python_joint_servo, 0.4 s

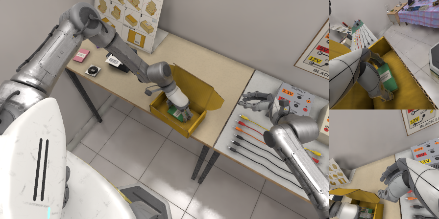R joints 47 73 -58 114 81 -25 84, 649 -209 1015, -7 88 -48, 95 -9 -31, 24, tips 15 31 134, 25 71 135, 7 71 135, -11 43 72. L joints 87 37 -128 91 2 16 70, 559 24 819, 0 0 -100, 9 100 0, 83, tips 10 -1 134, 26 -100 135, 7 -100 135, -11 -46 60. Torso joints 755. Base. Camera 122 -209 1751, 40 28 -88, 55 -84 -2
right.servo_j([0.820, 1.282, -1.014, 1.992, 1.415, -0.437, 1.460])
right.gripper.move(0.024)
right.move_thumb(0.015, 0.031, 0.134)
right.move_index(0.025, 0.071, 0.135)
right.move_middle(0.007, 0.071, 0.135)
right.move_ring(-0.011, 0.043, 0.072)
left.servo_j([1.527, 0.641, -2.243, 1.584, 0.030, 0.284, 1.217])
left.gripper.move(0.083)
left.move_thumb(0.010, -0.001, 0.134)
left.move_index(0.026, -0.100, 0.135)
left.move_middle(0.007, -0.100, 0.135)
left.move_ring(-0.011, -0.046, 0.060)
torso.move(0.755)
base.move(0.000, 0.000, 0.000)

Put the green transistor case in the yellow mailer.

right.move_thumb(0.015, 0.030, 0.134)
right.move_index(0.026, 0.071, 0.135)
left.servo_j([1.527, 0.643, -2.243, 1.586, 0.029, 0.284, 1.217])
left.gripper.move(0.081)
left.move_thumb(0.010, 0.000, 0.134)
